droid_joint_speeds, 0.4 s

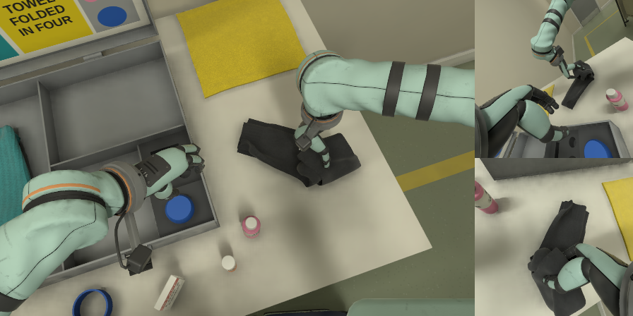R joints 127 32 -97 78 147 -98 58, 510 4 46, -54 -43 -72, 56 46 -69, 6, tips 14 31 104, 17 49 104, 3 50 105. L joints 99 115 -59 134 129 -55 19, 454 241 163, 11 -10 -99, -73 67 -15, 35, tips 12 -15 104, 18 -63 106, 3 -63 105. Torso joints 96. Base. Camera 283 148 666, 37 2 -93, -6 -100 -5

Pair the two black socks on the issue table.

[-0.05, -0.37, -0.05, -0.59, 0.33, -0.48, -0.22, 1.00, -0.001, -0.007, 0.003, -0.001, 0.002, 0.002, 0.000, 0.000, 0.000, 0.00, 0.00, 0.00, 0.00, 0.00, 0.00, 0.01, 0.57, 0.000, 0.000, 0.000, 0.000, 0.000, 0.000, 0.000, 0.000, 0.000, 0.000, 0.000, 0.000, 0.000]
